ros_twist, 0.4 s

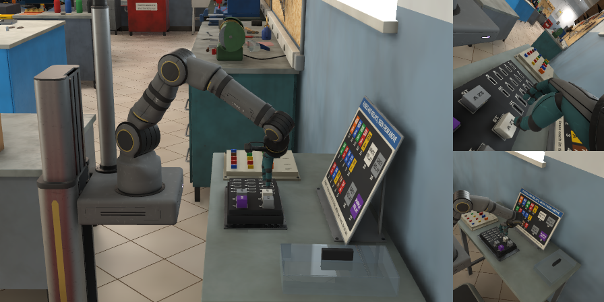R 433 -78 67, -3 0 -100, 1 100 0, 35, tips 13 15 104, 21 63 105, 5 62 105. Base. Camera 313 -1685 681, 0 95 -31, 100 0 1

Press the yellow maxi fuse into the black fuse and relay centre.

twist: {linear: {x: 0.014, y: 0.241, z: 0.003}, angular: {x: 0.00, y: -0.02, z: 0.00}}
gripper: {position: 0.027}
thumb: {thumb_x: -0.001, thumb_y: 0.008, thumb_z: -0.001}
index: {index_x: -0.001, index_y: -0.011, index_z: 0.000}
middle: {middle_x: 0.000, middle_y: -0.009, middle_z: 0.000}
cmd_vel: {linear: {x: 0.000, y: 0.000}, angular: {z: 0.000}}
